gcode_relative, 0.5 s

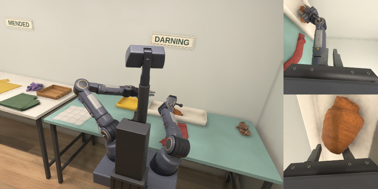R 826 -92 47, 65 0 -76, -76 1 -65, 55. L 479 48 324, 63 -76 -18, 5 -19 98, 13. Base. Camera -789 -181 861, 89 22 -40, 28 -96 8

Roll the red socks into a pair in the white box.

T1 G91 G1 X-14.4 Y29.0 Z27.9
